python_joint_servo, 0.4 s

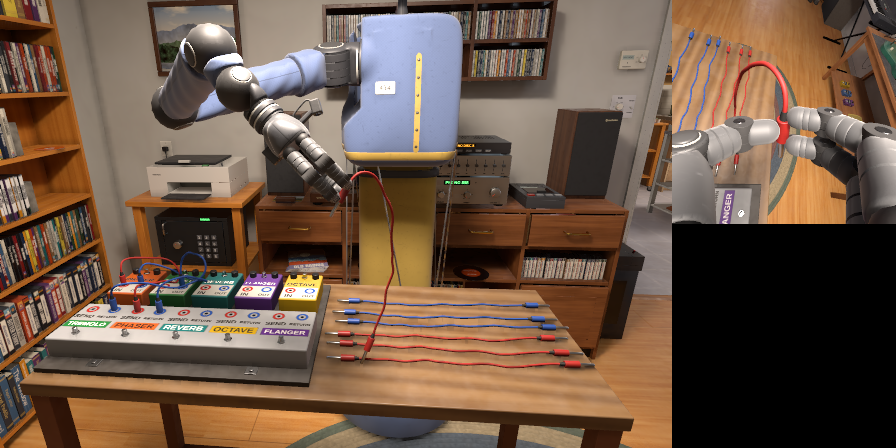R joints 72 45 -62 94 -63 12 129, 872 -115 359, 21 73 -65, 95 2 32, 5, tips 0 -16 159, 15 12 160, -15 13 161. Torso joints 814. Base. Camera 1542 -36 537, -94 -13 -33, -13 99 -1
arm.servo_j([1.254, 0.792, -1.074, 1.647, -1.101, 0.205, 2.243])
arm.gripper.move(0.005)
arm.move_thumb(0.000, -0.016, 0.159)
arm.move_index(0.015, 0.012, 0.160)
arm.move_middle(-0.015, 0.013, 0.161)
torso.move(0.814)
base.move(0.000, 0.000, 0.000)

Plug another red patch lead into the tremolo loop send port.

arm.servo_j([1.206, 0.862, -0.976, 1.645, -1.103, 0.277, 2.560])
arm.gripper.move(0.000)
arm.move_thumb(0.000, -0.001, 0.150)
arm.move_index(0.015, 0.001, 0.154)
arm.move_middle(-0.015, -0.001, 0.153)
